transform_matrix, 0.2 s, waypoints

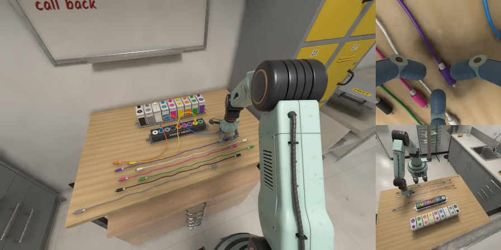R 479 -182 26, -1 0 -100, 50 -86 -1, 30, tips 0 -23 133, 20 11 133, -20 11 133. Base. Camera 49 184 646, 68 -23 -70, -32 -95 0
matrix: 0.863 0.505 -0.009 0.479 0.505 -0.863 0.002 -0.182 -0.007 -0.007 -1.000 0.026; gripper: 0.030; thumb: 0.000 -0.023 0.133; index: 0.020 0.011 0.133; middle: -0.020 0.011 0.133
base: 0.000 0.000 0.000

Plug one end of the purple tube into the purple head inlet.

matrix: 0.866 0.499 -0.008 0.479 0.499 -0.866 0.003 -0.179 -0.006 -0.006 -1.000 0.009; gripper: 0.022; thumb: 0.000 -0.017 0.133; index: 0.015 0.008 0.133; middle: -0.015 0.008 0.132
